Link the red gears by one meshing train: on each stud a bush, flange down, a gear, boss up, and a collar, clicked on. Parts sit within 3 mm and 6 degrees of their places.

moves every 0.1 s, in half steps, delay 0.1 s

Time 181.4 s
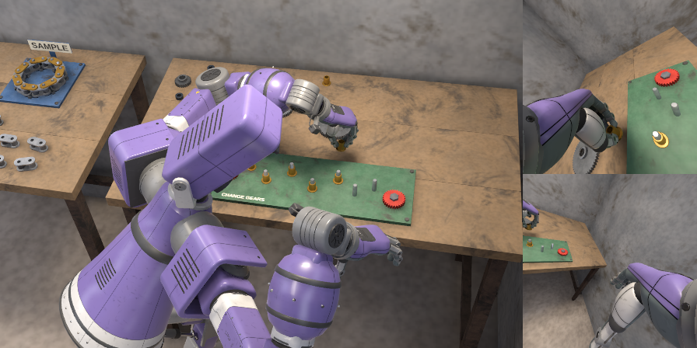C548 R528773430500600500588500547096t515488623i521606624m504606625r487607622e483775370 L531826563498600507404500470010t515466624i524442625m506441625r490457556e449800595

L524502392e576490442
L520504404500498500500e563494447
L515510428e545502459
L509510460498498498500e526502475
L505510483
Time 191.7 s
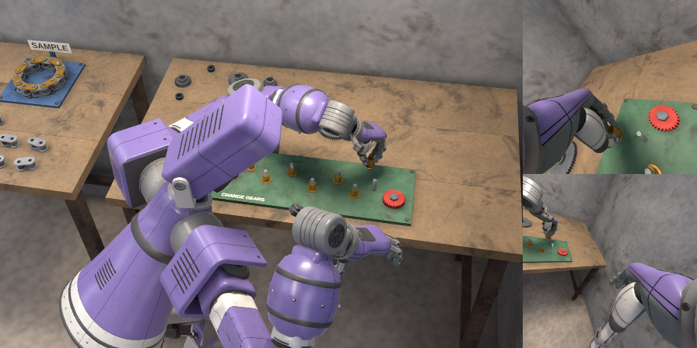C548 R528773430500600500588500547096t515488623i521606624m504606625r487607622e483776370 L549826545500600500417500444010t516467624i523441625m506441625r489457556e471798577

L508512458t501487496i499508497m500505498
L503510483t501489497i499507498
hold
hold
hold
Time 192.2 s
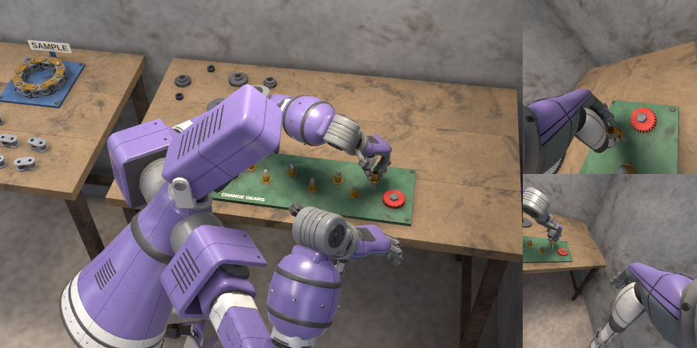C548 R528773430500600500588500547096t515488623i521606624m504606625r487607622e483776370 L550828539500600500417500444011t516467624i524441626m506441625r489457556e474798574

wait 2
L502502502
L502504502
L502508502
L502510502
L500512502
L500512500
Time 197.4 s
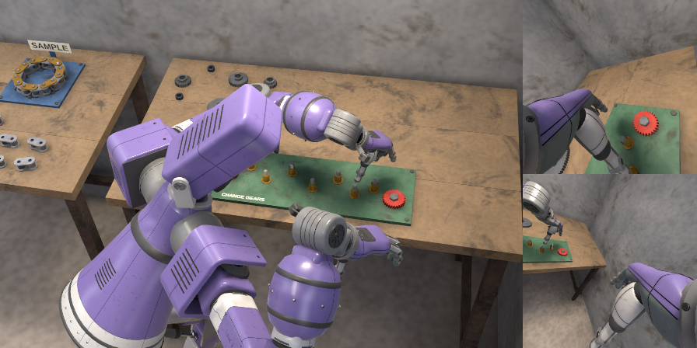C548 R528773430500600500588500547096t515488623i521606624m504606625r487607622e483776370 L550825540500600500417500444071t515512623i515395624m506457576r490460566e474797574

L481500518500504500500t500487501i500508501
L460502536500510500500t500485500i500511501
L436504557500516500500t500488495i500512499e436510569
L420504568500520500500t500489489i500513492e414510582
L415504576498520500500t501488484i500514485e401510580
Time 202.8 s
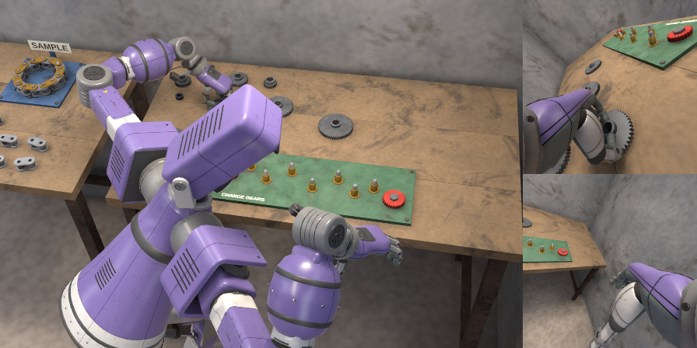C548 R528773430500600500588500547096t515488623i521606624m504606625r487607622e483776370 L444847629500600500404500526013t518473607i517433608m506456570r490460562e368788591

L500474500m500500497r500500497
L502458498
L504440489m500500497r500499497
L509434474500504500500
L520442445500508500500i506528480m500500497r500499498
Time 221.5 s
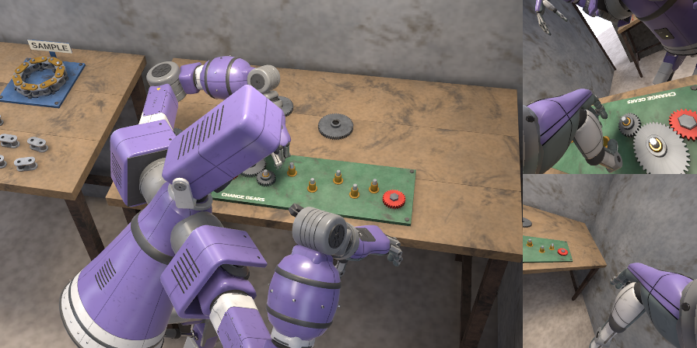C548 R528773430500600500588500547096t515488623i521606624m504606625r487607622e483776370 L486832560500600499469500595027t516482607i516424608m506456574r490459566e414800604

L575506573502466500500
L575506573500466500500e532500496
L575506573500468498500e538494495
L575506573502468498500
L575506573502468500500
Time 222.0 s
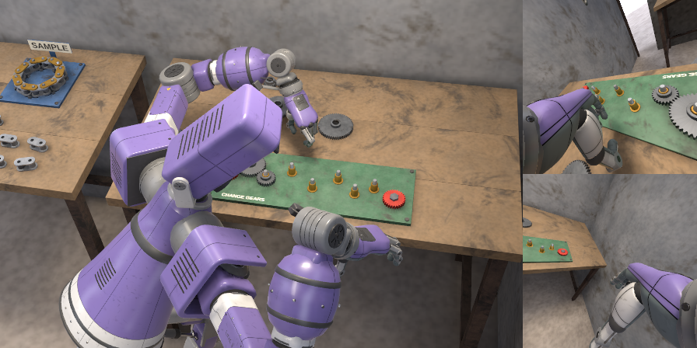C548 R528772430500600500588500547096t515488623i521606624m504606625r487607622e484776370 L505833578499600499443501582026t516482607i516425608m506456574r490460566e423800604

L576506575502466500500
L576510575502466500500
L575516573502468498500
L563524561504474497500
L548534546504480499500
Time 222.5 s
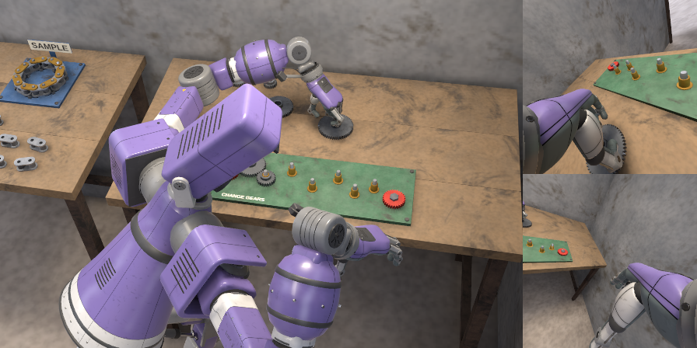C548 R528773430500600500588500547096t515488623i521606624m504606625r487607622e484776370 L523835597499600499423500563026t516482607i516425608m506456574r490460566e437801600

L527532525502488500500
L512522510
L503508504502498498500
hold
hold
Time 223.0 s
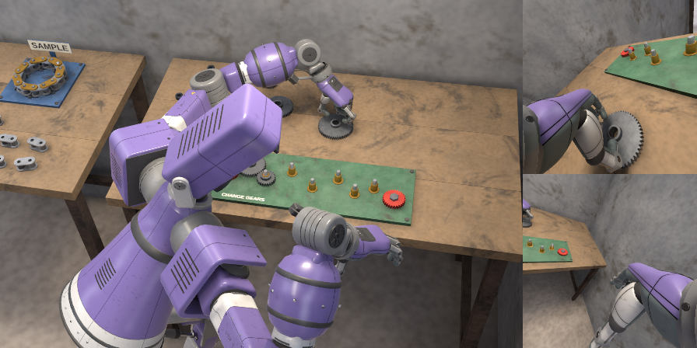C548 R528773430500600500588500547096t515488623i521606624m504606625r487607622e484776370 L530841604500600500417500555026t516482607i516425608m506456574r490460566e442802598

hold
hold
L498514498500502500500t500496499i500503500e498498502
L498528498500504500500t500494499i500505499m500500499r500500499
L500530498t500498499i500502500m500500501r500501500
L500522500500502500500t501497499i501504499m500500499r500500499
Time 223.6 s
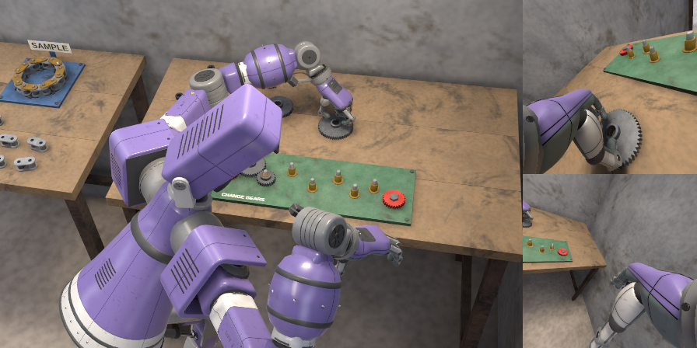C548 R528773430500600500588500547096t515488623i521606624m504606625r487607622e484776370 L530844603500600500417500556022t516479606i517427607m506456574r490460566e442803598

L500512500500502500500t501491497i502510496m500500497r500500497
Lt500502500i500501500m499500500r500500501
Lt500503501i499496501m500500501
L500500500i499494503r500500502
Lt500499501i500502501
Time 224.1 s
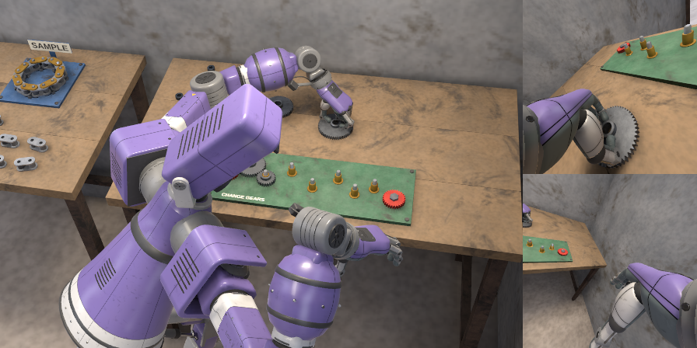C548 R528773430500600500588500547096t515488623i521606624m504606625r487607622e484776370 L530847603500600500418500557019t517477606i517431607m506456573r490460566e442804598

Lt501492500i501509500
Li500504500
Lt501492498i501506497m500500499r500500499
Lt501484493i503515492m500500497r500500497
Lt503475487i505524485
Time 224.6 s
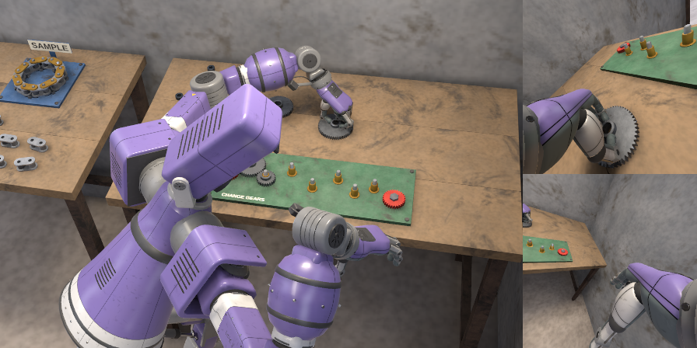C548 R528773430500600500588500547096t515488623i521606624m504606625r487607622e484776370 L530847603500600500418500557014t517473607i517433608m506456574r490460566e442804598

Lt503474486i506525484m500500497r500500497
L500496498t503472485i506526483m500500497r500500497
L502488498m500500497
L502474500m500500497r500500497
L500456500i506527482m500500497r500499497
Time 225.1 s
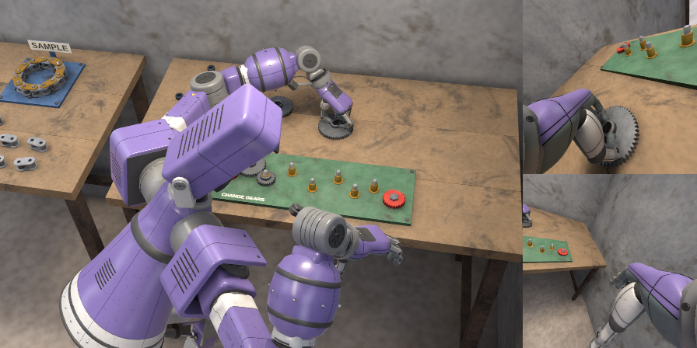C548 R528773430500600500588500547096t515488623i521606624m504606625r487607622e484776370 L530846603500600500418500557012t518472607i517433608m506456568r490460561e442804598

L492438491500502500500
L484428479500504500500t502473483m500500497r500499498
L466434452500510500500
L448452429500516500500m500499497r500499498e449486520
L434472413500522500500e439494520
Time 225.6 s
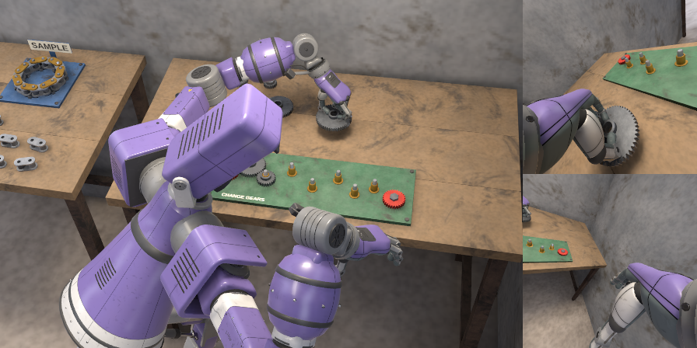C548 R528773430500600500588500547096t515488623i521606624m504606625r487607622e484776370 L527834599500600500420500560012t518472607i517432608m506456565r490459558e439799599

L432486409498522500500e444498517
L431494405498522500500e445506513
L431496405498522500500e451506509
L431494407498522500500e460502506
L434498409498520502500e468500504
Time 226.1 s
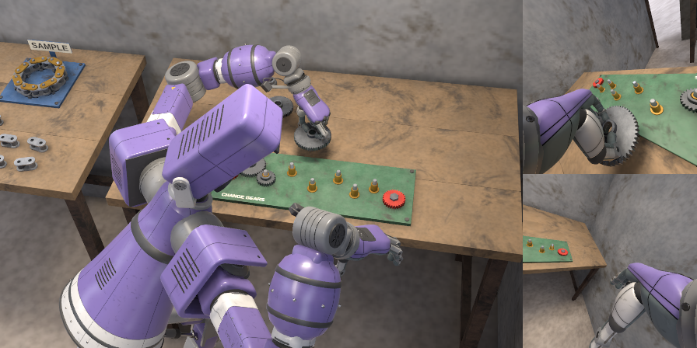C548 R528772430500600500588500547096t515488623i521606624m504606625r487607622e483776370 L510830576501600501433500574013t518471607i517432609m506455563r490458556e425799603

L444498423498518500500e473498505
L455502437498514500500e480500504
L472504463498508500500e488502502
L489502484498504500500e498500498
L497502496
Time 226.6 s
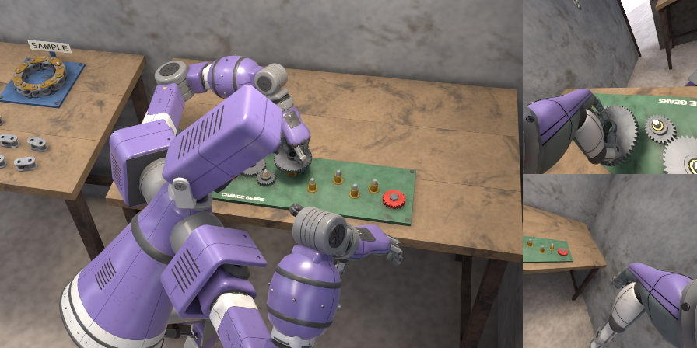C548 R528772430500600500588500547096t515488623i521606624m504606625r487607622e483775370 L497831558500600500443500582012t519471607i517432609m506455563r490458556e418799604

hold
L500498500
hold
L500496500
hold
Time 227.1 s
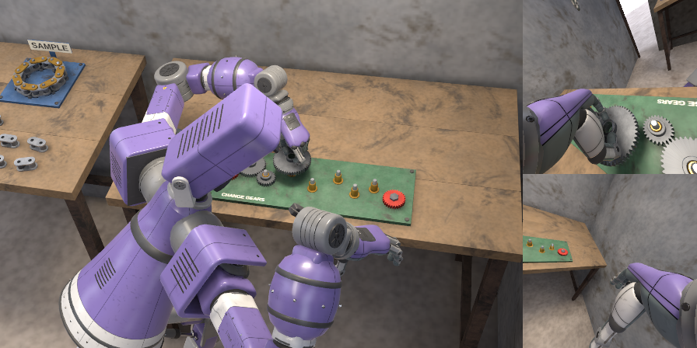C548 R528773430500600500588500547096t515488623i521606624m504606625r487607622e484776370 L497832558500600500444500583012t519471607i517432609m506455563r490458556e418800604

hold
L498498500500500498500
L496502503499500494500
L493504503496500491500
L493506503496500491500
L494508503497500494500
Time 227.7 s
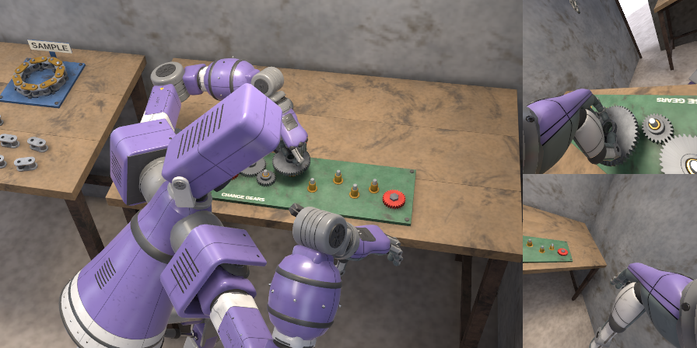C548 R528773430500600500588500547096t515488623i521606624m504606625r487607622e484776370 L496833558504600498444504583012t519471607i517432609m506455563r490458556e416800604

L498508500497500496500
L498508500497500496500
L498508500497500494500
L496508501
L498506500497500496500
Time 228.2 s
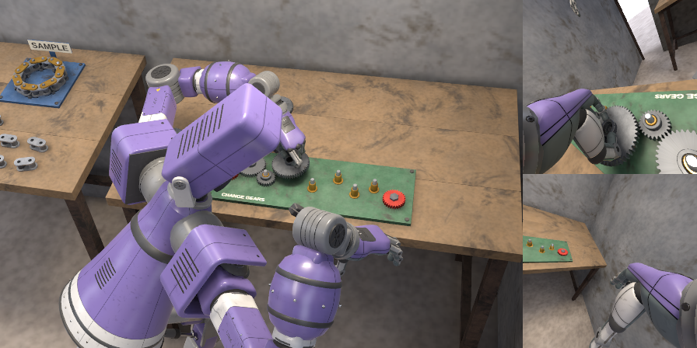C548 R528773430500600500588500547096t515488623i521606624m504606625r487607622e484776370 L495836558509600496444509583012t519471607i517432609m506455563r490458556e412802604

L502502500
L506500497t501474483i506528480r500499500
L507498495
L506498497500500502500
L502498500503500506500
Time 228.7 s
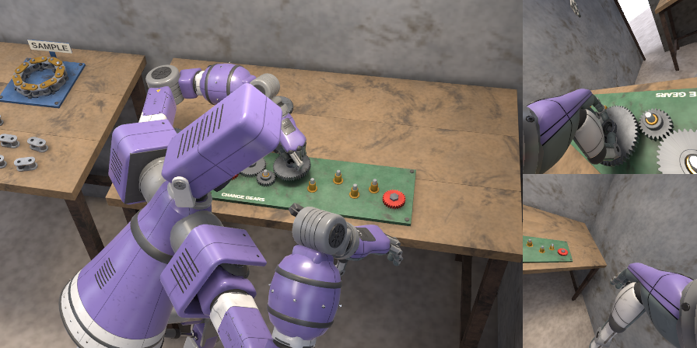C548 R528773430500600500588500547096t515488623i521606624m504606625r487607622e484776370 L496837558510599495444510583013t518471607i517432609m506455563r490457556e411802604

L500502500505500507500
L500506500505500507500
L500508500503500507500
L500506498501500506500
L500506498503500506500
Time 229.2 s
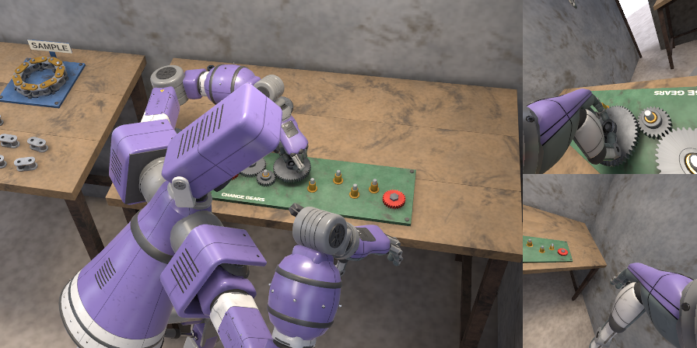C548 R528773430500600500588500547096t515488623i521606624m504606625r487607622e484776370 L496840558503600498444503583013t518471607i517432609m506455563r490457556e415803604

L500508500503500506500
L500508500
L498508500501500504500
L498506500
hold
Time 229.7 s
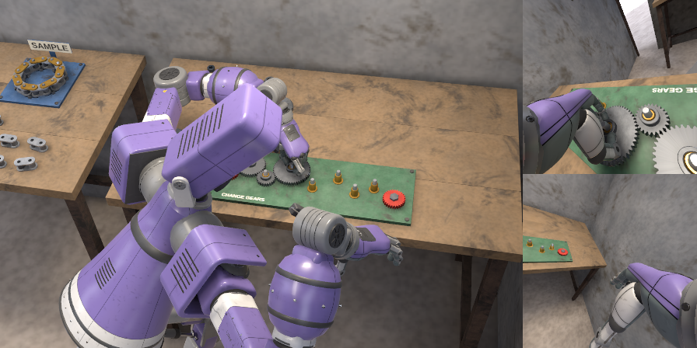C548 R528773430500600500588500547096t515488623i521606624m504606625r487607622e484776370 L496843558499600500444500583012t518471607i517432609m506455563r490457556e416804604

hold
hold
hold
L500500500t499484492i503518491
L500500500500502500500t500498499i500502499
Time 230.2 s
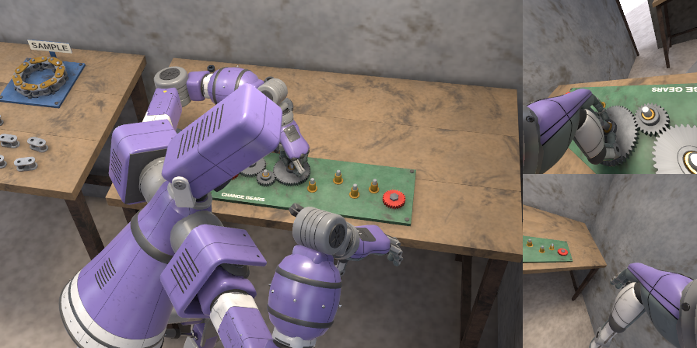C548 R528773430500600500588500547096t515488623i521606624m504606625r487607622e484776370 L496843558499600500444500583013t518471607i517432609m506455563r490457556e417804604

Lt500501500i500499500
Lt500502500i500498500
Lt500502500i500498500
L500498500t500503500i500497500
L500492500t499508500i499493499m500501504r500501503
L500482500500498502500i499494499m500502507r500501505
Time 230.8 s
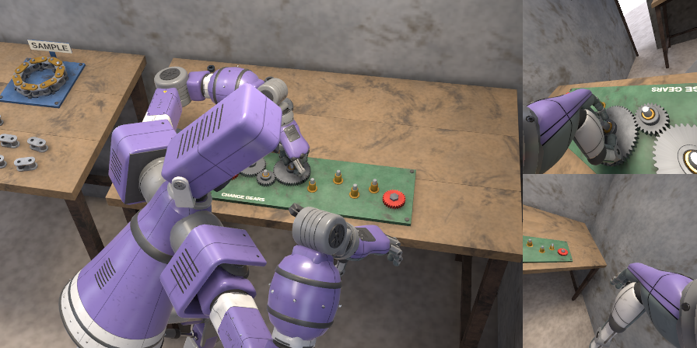C548 R528773430500600500588500547096t515488623i521606624m504606625r487607622e484776370 L496843558499600500445500583018t518475607i517429609m506455563r490457556e417804604

L500468500t498505499i499497499m500501508r500501505
L498458502500498500500t499502499m500500506r500501505
L493458516500494498500m500500505r500501505
L486464535500488498500m500500503r500501504
L476476566500480498500e442478503
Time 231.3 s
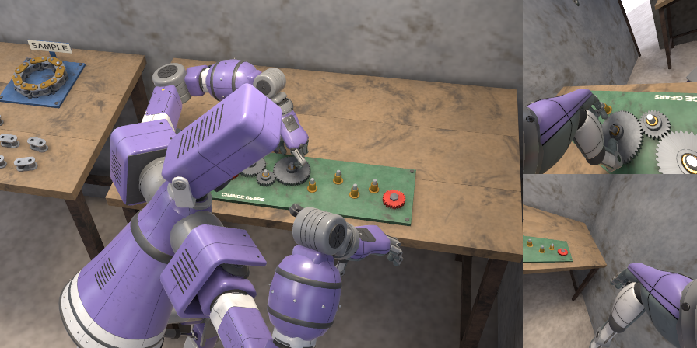C548 R528773430500600500588500547096t515488623i521606624m504606625r487607622e484776370 L495834560499600500442500581026t516481606i516424608m506457573r490459564e417801604

L466488590500472500500
L461498603500466500500
L461504605500466500500
L463504605500466500500
L463504603500466500500
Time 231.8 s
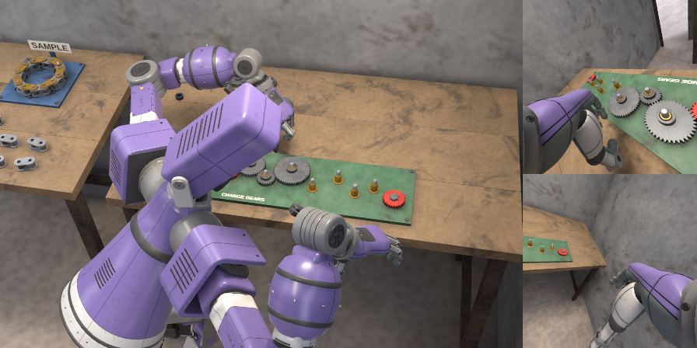C548 R528773430500600500588500547096t515488623i521606624m504606625r487607622e484776370 L486832583500600499423501563026t516481606i516424608m506457574r490459566e399797603

L463504603502468500500
L461504605502466502500
L463504603502466502500
L463504603500466500500
L463504603500468500500
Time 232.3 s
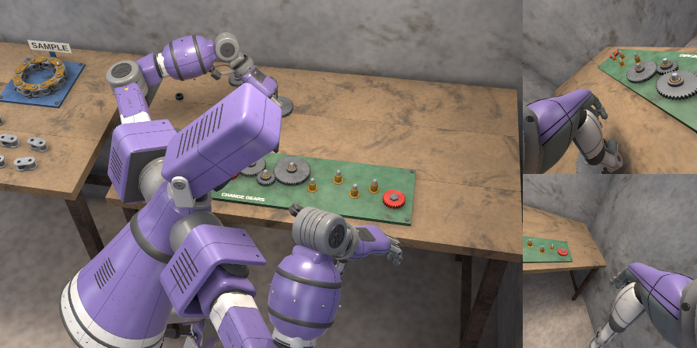C548 R528773430500600500588500547096t515488623i521606624m504606625r487607622e484776370 L476833610500600500407500538026t516481606i516424608m506457574r490459566e387794600

L462504601500468500500
L461504603502466500500
L463504603502466502500
L463504603502466502500
L463504603500466500500
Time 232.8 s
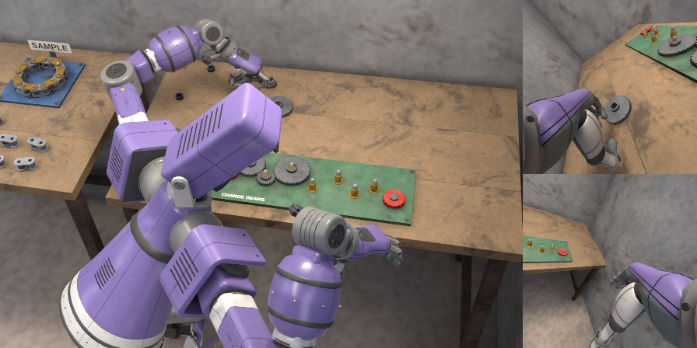C548 R528773430500600500588500547096t515488623i521606624m504606625r487607622e484776370 L466834636500600500400500509026t516481606i516424608m506457574r490459566e383793599

L462508601500468500500
L466516596502468500500
L472528577502474502500
L482534554502482502500
L492528530
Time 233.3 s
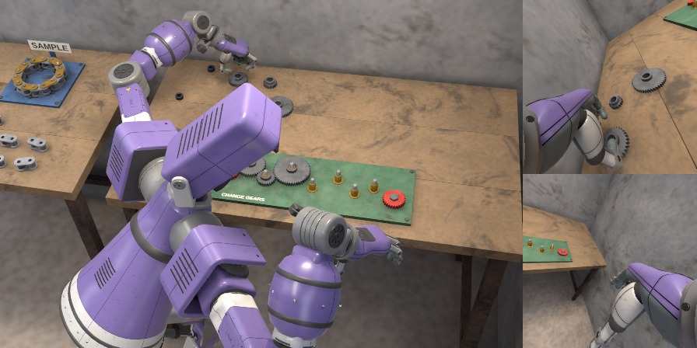C548 R528773430500600500588500547096t515488623i521606624m504606625r487607622e484776370 L457838659500600499402500483026t516481606i516424608m506457574r490459566e388795601

L498516511
hold
L500502500
L500502500500498500500
hold
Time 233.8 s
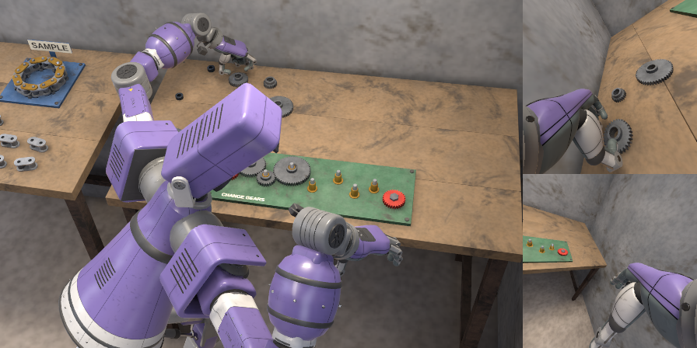C548 R528773430500600500588500547096t515488623i521606624m504606625r487607622e484776370 L457841662500600500402500480026t516481606i516424608m506457574r490459566e389797601

L500500500500500500500
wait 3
L500514500500498500500t500499500
L500526498t500494499i501506498m500500499r500500499
L500528498t500498500i500502500m500500501r500501500
L500520500t500496499i501504499m499500500
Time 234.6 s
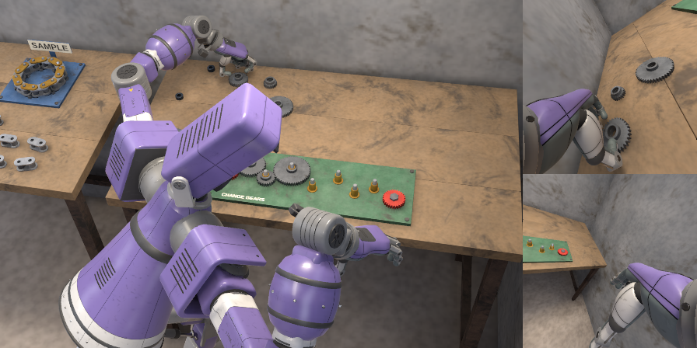C548 R528773430500600500588500547096t515488623i521606624m504606625r487607622e484776370 L457844662500600500402500479024t516480606i516426607m506457574r490459566e389797601

L500512500t501490497i502510497m500500498r500500498
Lt500502500i500501500m500499500r500500501
Lt501496499i501505499m500500499r500499499
Lt500505502i499495502m500500502r500500502
Lt500501501i500501502r500500501
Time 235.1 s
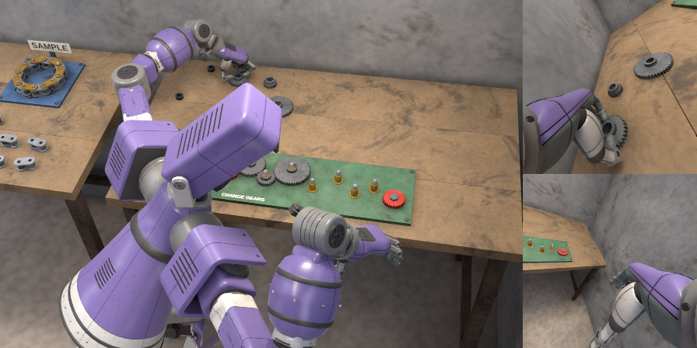C548 R528773430500600500588500547096t515488623i521606624m504606625r487607622e484776370 L457847662500600500402500479017t517476605i517432606m506456573r490460565e389797601

Lt500498500i500503500m500500501r500500501
Lt501485495i502516494m500500498r500500498
Lt500499500i500502500m500499500r500501500
Lt501495499i501505498m500500499r500500499
Lt502484494i503515493m500500498r500499498
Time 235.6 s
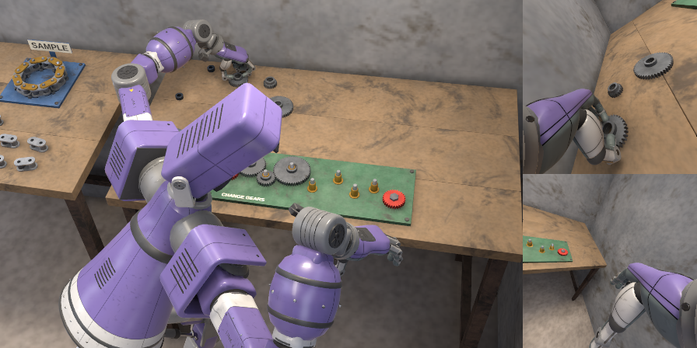C548 R528773430500600500588500547096t515488623i521606624m504606625r487607622e484776370 L457847662500600500402500479014t517474606i517434607m506456573r490460565e389797601

Lt503474487i505523485m500500497r500500497
Lt503473486i505525484m500500497r500500497
Lt503472485i505526483m500500497r500500497
L500496500m500500497r500500497
L500488500m500500497r500500497
L500474500i505527482m500500497r500499497
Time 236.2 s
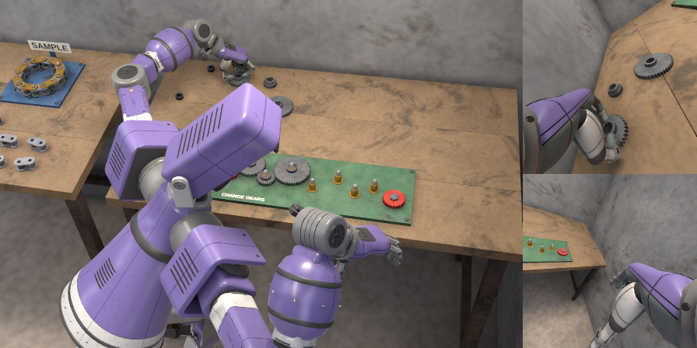C548 R528773430500600500588500547096t515488623i521606624m504606625r487607622e484776370 L456847662500600500402500479013t518473607i518433608m506456569r490459561e389797601

L502460498
L504442489500502500500m500500497r500499498
L512436475
L524442446500502500500m500499498r500499498
L537456416500502500500
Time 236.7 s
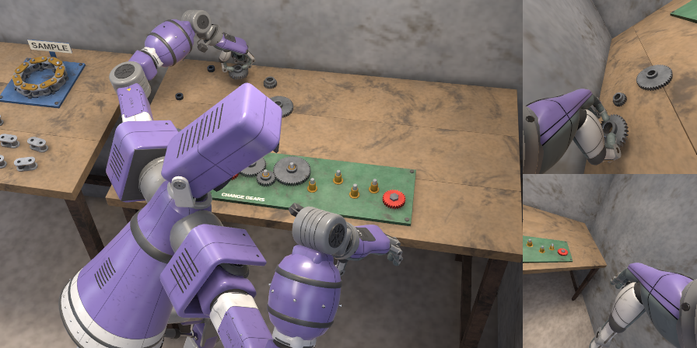C548 R528773430500600500588500547096t515488623i521606624m504606625r487607622e484776370 L457836660500600500402500480013t518472607i518433608m506456564r490458557e388795601

L543476398500504500500
L546490391
L546498391498504498500
L546498391498504498500
L547498393
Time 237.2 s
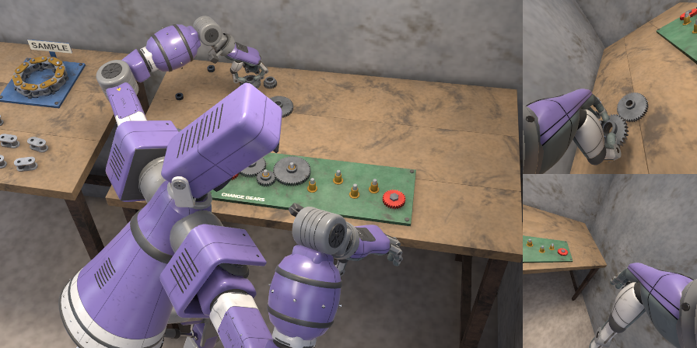C548 R528773430500600500588500547096t515488623i521606624m504606625r487607622e484776370 L469830635500600500402500482013t518472607i518433608m506455563r490458556e380792598

L547498393500504500500
L546498391
L546498391498504500500
L549498393498504498500
L547498395498504498500e548516517
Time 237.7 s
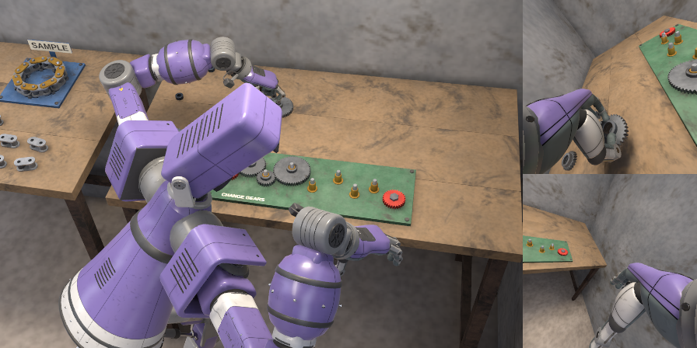C548 R528773430500600500588500547096t515488623i521606624m504606625r487607622e484776370 L481830607500600501401500485013t518472607i518433608m506455563r490458556e384793599

L547498393500504500500
L546496391500504500500
L546498389498504500500
L545498394498504500500
L547498393e605520504
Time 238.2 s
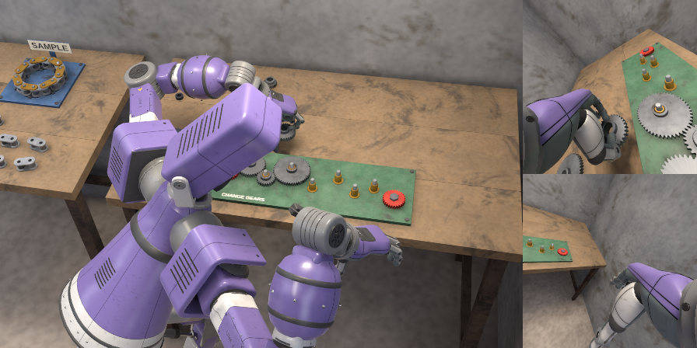C548 R528773430500600500588500547096t515488623i521606624m504606625r487607622e484776370 L493830580500600500401500489013t518472607i518433608m506455563r490458556e400799603

L548498391500504500500e615516496
L547498393500504500500e616514488
L543500396500504498500e615514476
L538504411500504498500e599510473
L530506431
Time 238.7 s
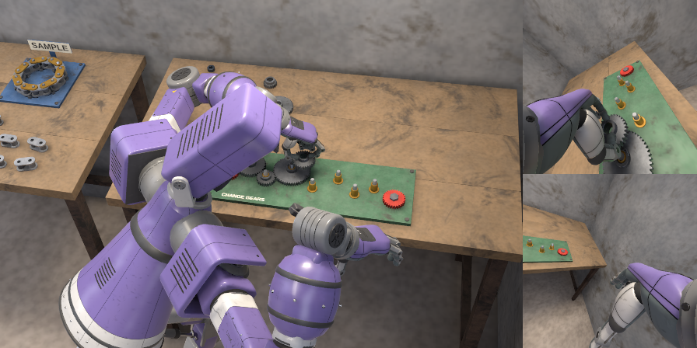C548 R528773430500600500588500547096t515488623i521606624m504606625r487607622e484776370 L505830553500600500400500492013t518472607i518433608m506455563r490458556e429804602

L519506460
L507506484
L501504496
hold
hold
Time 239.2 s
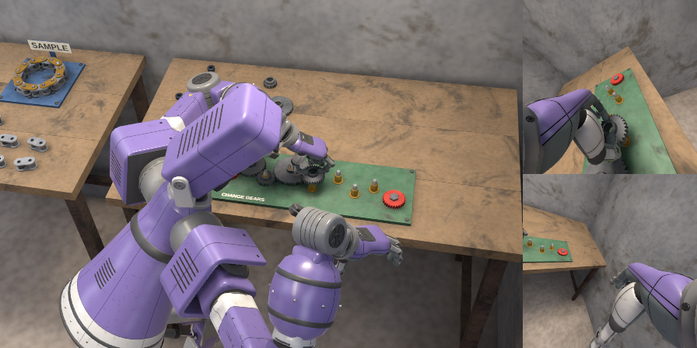C548 R528773430500600500588500547096t515488623i521606624m504606625r487607622e484776370 L510831543500600500400500493013t518472607i518433608m506455563r490458556e440805598

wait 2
L498502500502500500500
L495506497505500495500
L493508495507500493500
L493510495505500493500
L496510499505500493500
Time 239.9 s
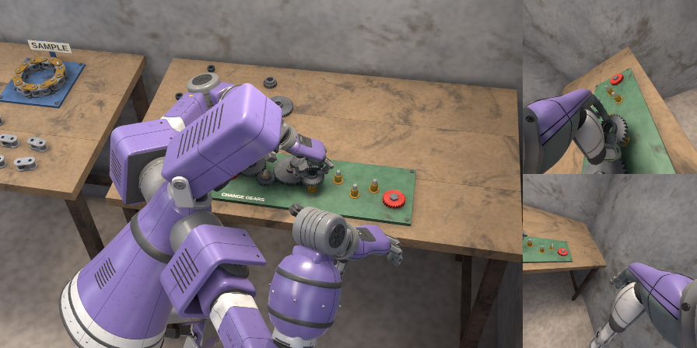C548 R528773430500600500588500547096t515488623i521606624m504606625r487607622e484776370 L509833542503600503400503493013t518472607i518433608m506455563r490458556e440806598

L498510498
L498510498503500495500
L498510498503500495500
L498512498503500495500
L500508500
